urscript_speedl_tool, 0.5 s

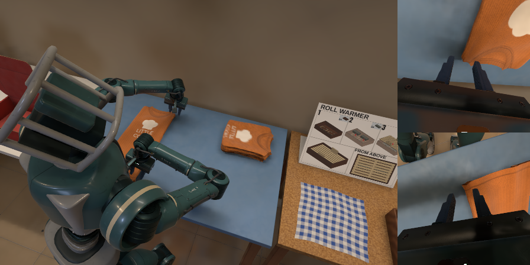R -226 947 638, -25 97 0, -91 -23 35, 36. L -89 947 1043, -10 96 24, -95 -16 26, 39. Base. Camera 1808, 3 73 68, 100 -4 0

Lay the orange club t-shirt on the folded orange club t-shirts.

speedl(in_tool([-0.020, -0.007, -0.045, -0.06, -0.04, 0.28]), a=5) # right
rq_move(159) # right
speedl(in_tool([0.017, 0.028, -0.045, 0.06, 0.08, -0.29]), a=5) # left
rq_move(159) # left
set_base([0.000, 0.000, 0.000])
